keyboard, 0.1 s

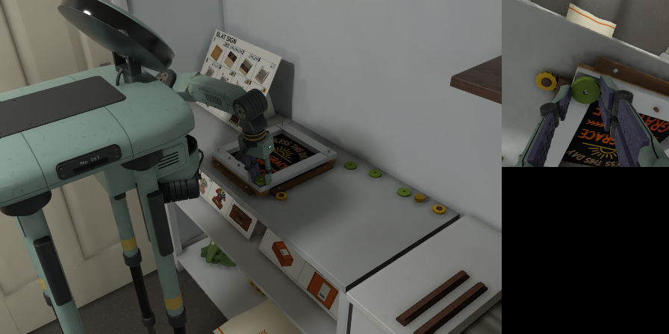R -8 787 1149, 8 99 13, -83 -1 56, 37. Base. Camera 848, -3 55 84, 100 5 0

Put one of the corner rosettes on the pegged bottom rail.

> x6
